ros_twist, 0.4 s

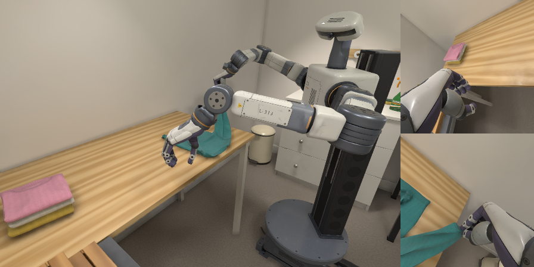R 536 -246 981, 0 0 -100, 82 -57 0, 0, tips 13 40 125, 22 50 126, 3 49 126, -12 47 121, -27 49 109. L 650 455 961, 0 1 -100, -100 3 0, 32, tips 15 -23 124, 21 -70 125, 4 -70 125, -12 -71 122, -28 -73 109. Base. Camera 557 1024 1315, 6 -90 -42, -100 -7 1

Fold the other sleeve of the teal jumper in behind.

right_twist: {linear: {x: 0.060, y: 0.081, z: 0.076}, angular: {x: 0.00, y: -0.01, z: 0.26}}
right_gripper: {position: 0.001}
right_thumb: {thumb_x: 0.000, thumb_y: 0.000, thumb_z: 0.000}
right_index: {index_x: 0.000, index_y: 0.000, index_z: 0.000}
right_middle: {middle_x: 0.000, middle_y: 0.000, middle_z: 0.000}
right_ring: {ring_x: 0.000, ring_y: 0.000, ring_z: 0.000}
right_little: {little_x: 0.000, little_y: 0.000, little_z: 0.000}
left_twist: {linear: {x: 0.000, y: 0.000, z: 0.000}, angular: {x: 0.00, y: 0.00, z: 0.00}}
left_gripper: {position: 0.032}
left_thumb: {thumb_x: 0.000, thumb_y: 0.000, thumb_z: 0.000}
left_index: {index_x: 0.000, index_y: 0.000, index_z: 0.000}
left_middle: {middle_x: 0.000, middle_y: 0.000, middle_z: 0.000}
left_ring: {ring_x: 0.000, ring_y: 0.000, ring_z: 0.000}
left_little: {little_x: 0.000, little_y: 0.000, little_z: 0.000}
cmd_vel: {linear: {x: 0.000, y: 0.000}, angular: {z: 0.000}}
